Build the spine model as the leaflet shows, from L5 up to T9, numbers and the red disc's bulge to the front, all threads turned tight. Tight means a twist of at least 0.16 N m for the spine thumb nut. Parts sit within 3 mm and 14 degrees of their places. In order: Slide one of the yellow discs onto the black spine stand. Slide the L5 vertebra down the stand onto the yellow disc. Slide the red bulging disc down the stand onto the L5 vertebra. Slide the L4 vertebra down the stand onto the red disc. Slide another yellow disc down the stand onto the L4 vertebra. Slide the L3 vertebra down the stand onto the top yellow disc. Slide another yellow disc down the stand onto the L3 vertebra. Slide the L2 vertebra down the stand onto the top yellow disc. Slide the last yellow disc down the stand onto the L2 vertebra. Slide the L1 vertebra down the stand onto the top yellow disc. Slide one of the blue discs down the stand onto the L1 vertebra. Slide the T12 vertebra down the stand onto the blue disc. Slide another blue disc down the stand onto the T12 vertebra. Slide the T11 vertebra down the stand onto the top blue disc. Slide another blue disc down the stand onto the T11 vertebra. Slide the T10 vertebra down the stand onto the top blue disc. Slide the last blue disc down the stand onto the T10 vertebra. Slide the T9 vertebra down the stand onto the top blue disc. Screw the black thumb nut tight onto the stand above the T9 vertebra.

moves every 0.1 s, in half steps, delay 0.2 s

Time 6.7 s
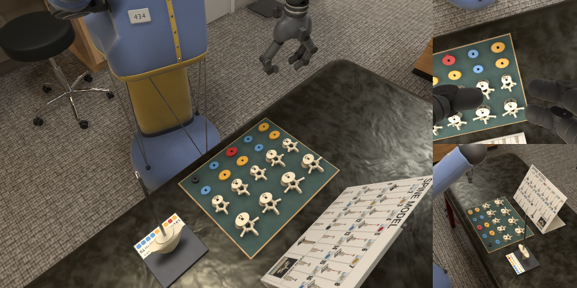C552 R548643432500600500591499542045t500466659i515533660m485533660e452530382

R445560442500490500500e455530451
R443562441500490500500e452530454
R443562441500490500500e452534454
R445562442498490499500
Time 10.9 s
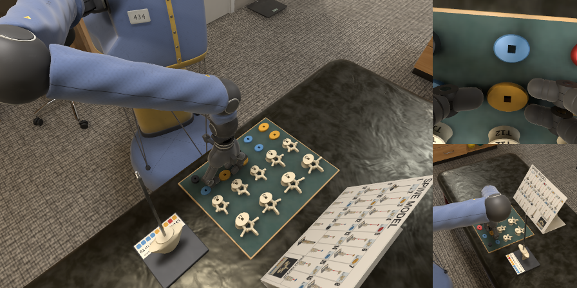C552 R502714382500600500573500568045t500466659i515533660m485533660e418570347

hold
R500502500
R500506500
R499504502500500500500
R499504502
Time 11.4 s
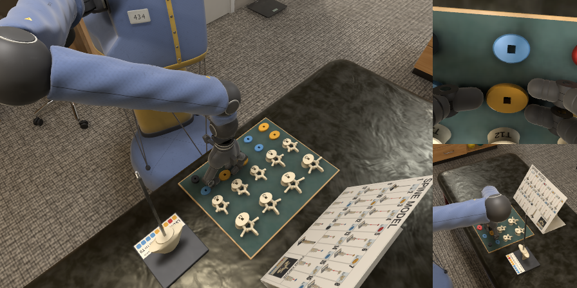C552 R502715382500600500573500568045t500466659i515533659m485533659e418571347

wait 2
R499502502t500507500i500492501m500492501
R500498500i500490501m500490501
hold
Rt500500499i500501500m500501500
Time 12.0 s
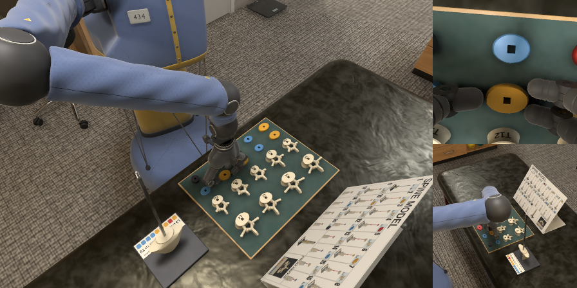C552 R502715382500600500573500568039t500468659i515530660m485530660e417571347

Rt500502498i500501499m500500499
R499500502t500505497i500499498m500499498
R499488502
R501470502t500506499i500496499m500496499
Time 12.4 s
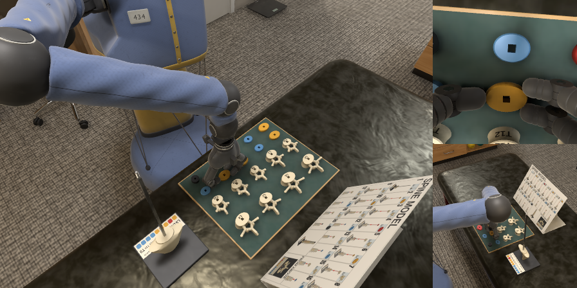C552 R502715382500600500573500568037t500469658i515528660m485528660e417571347

R501448502t500505499e490462508
R499438502
R499456502
Rm500495498
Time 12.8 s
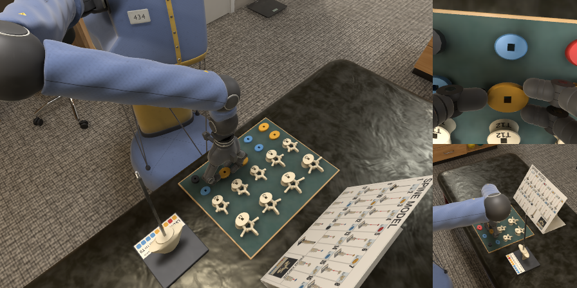C552 R502707382500600500573500568035t500471658i515528660m485528660e415563349

hold
hold
R496460491
R491422479500502500500
